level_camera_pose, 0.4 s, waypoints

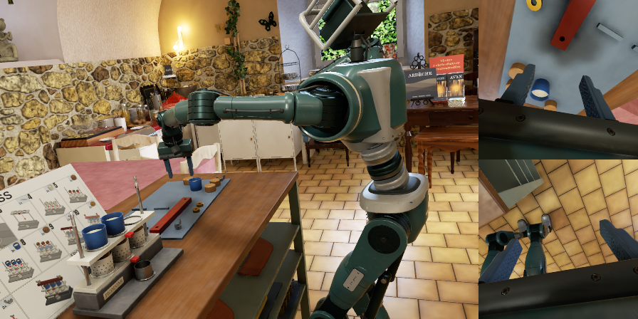R 266 360 1654, 0 100 0, 56 0 83, 110. L -256 361 1331, 0 97 25, -100 0 0, 63. Base. Camera 1341, -3 25 97, 99 13 0
R566590664500600500556500583110 L436590583500597525400500500063 B500500500

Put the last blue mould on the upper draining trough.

L442599619496594534401500490063
